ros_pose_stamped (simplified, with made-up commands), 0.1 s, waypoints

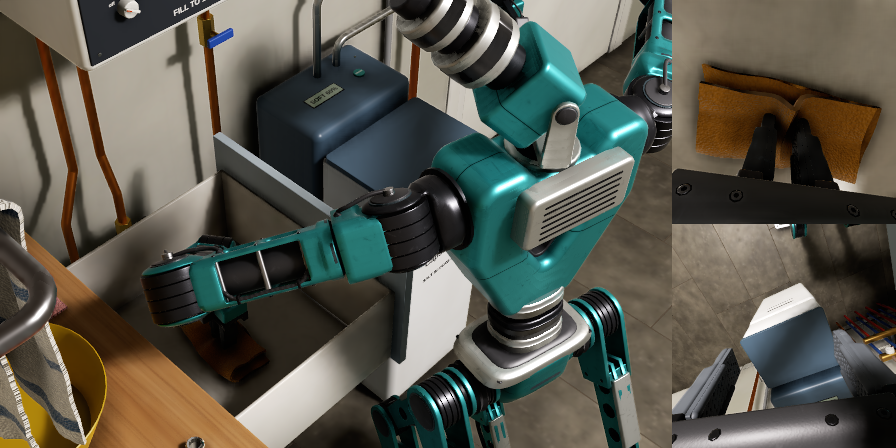R 380 -195 1018, 0 0 -100, 0 100 0, 94. L 366 353 652, 0 1 -100, -99 -11 0, 19. Camera -669 788 2041, 59 -38 -71, -54 -84 0
right_pose: {position: {x: 0.3796, y: -0.1952, z: 1.0183}, orientation: {x: 0.000, y: 1.000, z: 0.000, w: 0.000}}
right_gripper: {position: 0.0940}
left_pose: {position: {x: 0.3662, y: 0.3532, z: 0.6518}, orientation: {x: -0.745, y: 0.667, z: 0.001, w: 0.004}}
left_gripper: {position: 0.0191}

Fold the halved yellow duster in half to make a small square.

right_pose: {position: {x: 0.3802, y: -0.1951, z: 1.0180}, orientation: {x: 0.000, y: 1.000, z: 0.000, w: 0.000}}
left_pose: {position: {x: 0.3662, y: 0.3532, z: 0.6501}, orientation: {x: -0.746, y: 0.666, z: 0.001, w: 0.002}}
left_gripper: {position: 0.0149}
